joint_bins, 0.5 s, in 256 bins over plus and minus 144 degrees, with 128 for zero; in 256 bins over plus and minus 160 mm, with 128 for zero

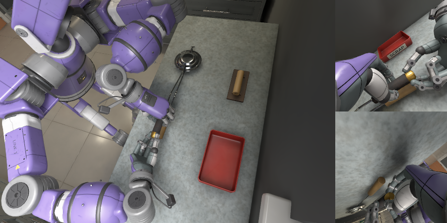R joints 116 42 -84 74 147 -96 134, 497 -78 66, -21 98 0, -66 -14 -73, 14, tips 16 32 124, 24 60 125, 6 61 125, -10 40 61. L joints 140 17 -92 114 69 -99 107, 487 -24 71, 0 0 -100, -98 -22 0, 20, tips 15 -27 124, 21 -62 126, 4 -62 125, -13 -62 121. Torso joints 293. Base. Camera 714 -173 633, -35 30 -89, 84 52 -16

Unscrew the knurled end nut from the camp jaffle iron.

120 144 136 153 112 162 96 0 127 133 126 128 125 127 128 125 127 128 129 124 128 128 128 128 128 128 128 12 128 128 128 128 128 128 128 128 128 128 128 128 127 128 128 128
